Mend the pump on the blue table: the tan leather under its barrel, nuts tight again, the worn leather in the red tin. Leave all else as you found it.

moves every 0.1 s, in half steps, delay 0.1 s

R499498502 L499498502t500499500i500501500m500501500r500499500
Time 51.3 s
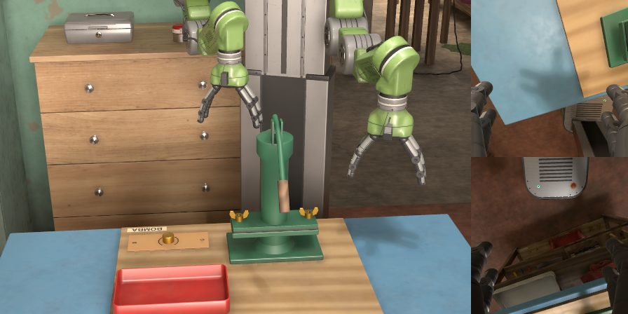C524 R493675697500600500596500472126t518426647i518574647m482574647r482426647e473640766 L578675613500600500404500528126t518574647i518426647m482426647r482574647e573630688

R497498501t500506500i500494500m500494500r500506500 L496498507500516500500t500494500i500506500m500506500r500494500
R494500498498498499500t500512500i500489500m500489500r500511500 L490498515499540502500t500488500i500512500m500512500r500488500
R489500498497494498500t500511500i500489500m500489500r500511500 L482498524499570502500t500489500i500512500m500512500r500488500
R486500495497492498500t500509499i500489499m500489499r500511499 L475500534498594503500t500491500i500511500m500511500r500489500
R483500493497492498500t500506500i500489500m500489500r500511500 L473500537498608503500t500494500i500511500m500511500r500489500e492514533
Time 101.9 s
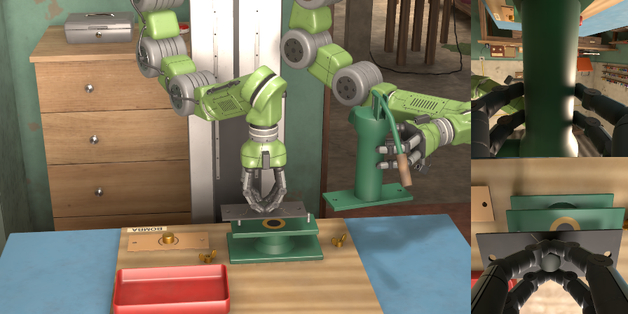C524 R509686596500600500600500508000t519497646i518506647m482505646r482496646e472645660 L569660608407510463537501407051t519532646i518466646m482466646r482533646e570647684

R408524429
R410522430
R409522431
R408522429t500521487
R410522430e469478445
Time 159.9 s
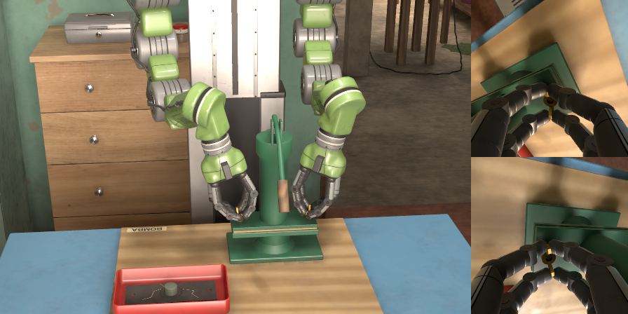C524 R498692602526596501594474521000t518491647i518506646m482511646r482496645e459653671 L537691605477597500588521458000t519504644i518490647m482495647r482510647e549647681

Ri500474483r500514494
Rt500513494i500480488m500486494r500510495 L502498504497500501500t500494497i500519491m500517490r500480490
R503496502497484501500t500504498i500493496m500495498r500504498 L502498504501484503500t500498499i500507498m500506497r500493497
R503494502494470501500t500499500i500501500m500501500r500499500 L502496504504470505500t500501500i500499500m500499500r500501500
R502486504494474501500i500501500m500502500 L502488504504476505500m500499500r500502500
R499478504i500499499m500501500 L504480505m500502499r500501500
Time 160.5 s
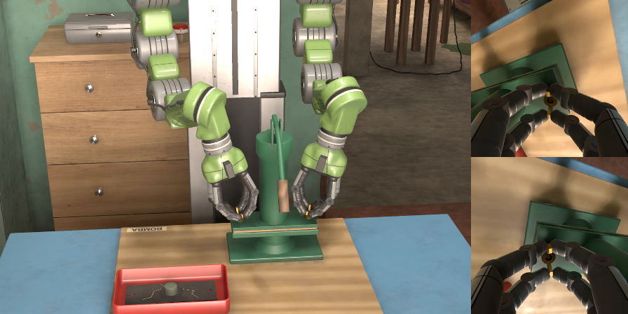C524 R499691602526597501591475533002t518490647i518509647m482510646r482492645e459652671 L537691605475597499593523471001t518507645i518490647m482491648r482509647e549647681

R484462506t500499500i500499499m500502500r500503499 L516462508498498499500t500499499i500499500m500502499r500502500
R462448510501498503500t500496500i500502499m500504500r500500498 L535446516499500497500t500502499i500496500m500499499r500505500
R427452523501500510500t500490500i500512500m500511500r500489500 L567450533500500493500t500511501i500490500m500488500r500510500
R402462535501500513500t500485500i500517500m500516501r500482501 L591464547501500488500t500517502i500486500m500483500r500514500
R398472537501500513500t500484500i500520501m500518501r500479502 L593474551502500487500t500520502i500483500m500480500r500516500
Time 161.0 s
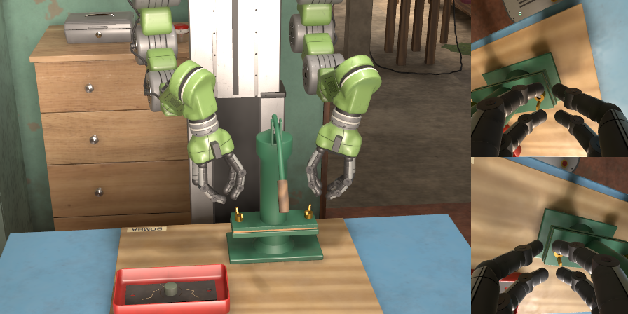C524 R488681605522598501591479535014t518483647i518514646m482518646r482488645e457647673 L548681610478598498594520473013t519513645i518483647m482487647r482516647e550641684

R410478533499498512500i500514500m500511500 L584476544503500488500i500488500
R434486523501498510500m500505500e487468530 L561484531501500491500e506490506
R457490514502500508500e494480513 L540490520502500494500t500503500e504500505
R478496507501500506500 L520496509e502500501
hold
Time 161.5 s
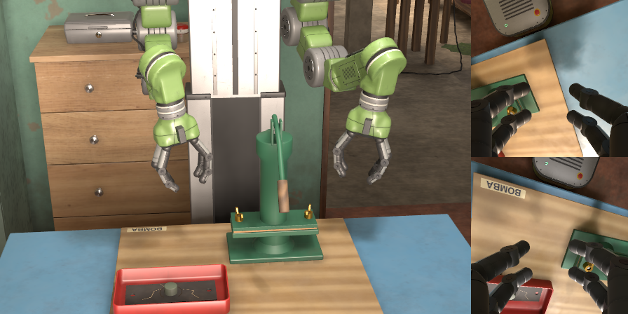C524 R470676611515599501593486535044t518470647i518530646m482531646r482470647e452641682 L564676618485599499595514473045t519530647i518469647m482470647r482530647e553639689

hold
L498498503
hold
hold
hold
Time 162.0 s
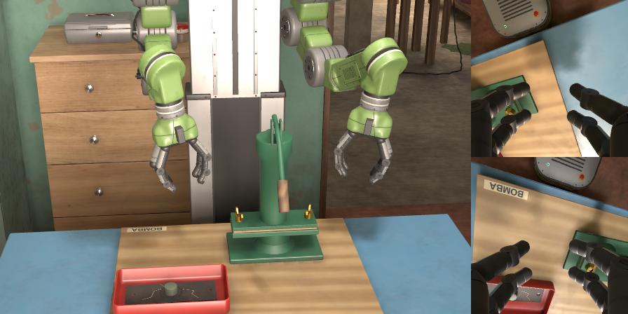C524 R470677611514599501593487536045t518470647i518531646m482531646r482470647e452641682 L565676618486599499595513473045t519531647i518469647m482470647r482530647e553638689

hold
hold
hold
hold
hold
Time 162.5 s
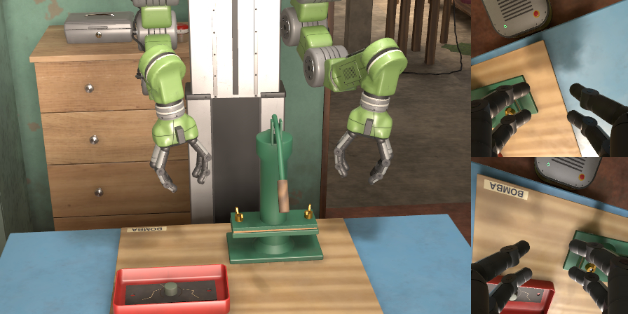C524 R470677611514599501593487536045t518470647i518531646m482531646r482470647e452641682 L565677618486599499595513473045t519531647i518469647m482470647r482530647e553638689

hold
hold
hold
hold
hold
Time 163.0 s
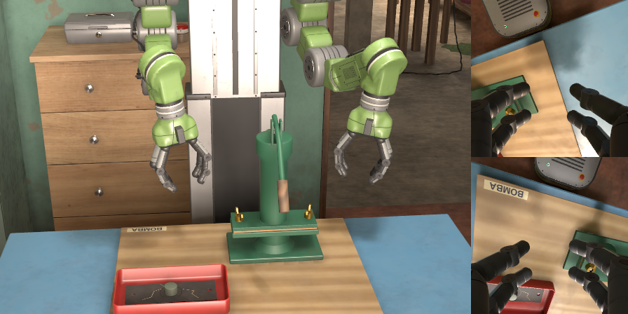C524 R470677611514599501593487536045t518470647i518531646m482531646r482470647e452641682 L565677618486599499595513473045t519531647i518469647m482470647r482530647e553638689

done
